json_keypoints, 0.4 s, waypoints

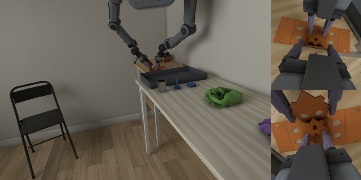R 401 18 23, 8 33 -94, 97 -23 0, 45. L 418 87 50, -16 -67 -72, -97 23 0, 86. Base. Camera -1348 -54 442, 93 17 -34, 14 -98 -10
{"right": {"points": [391.8, -21.6, 136.1, 369.2, 25.3, 23.2, 432.7, 10.6, 23.2]}, "left": {"points": [437.2, 167.7, 137.3, 366.7, 99.4, 50.3, 470.0, 75.0, 50.4]}, "base": [0.0, 0.0, 0.000]}

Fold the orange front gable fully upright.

{"right": {"points": [391.3, -25.5, 144.5, 368.7, 21.4, 31.6, 432.0, 6.7, 31.5]}, "left": {"points": [436.9, 167.8, 137.4, 368.0, 99.0, 50.3, 468.5, 75.4, 50.6]}}
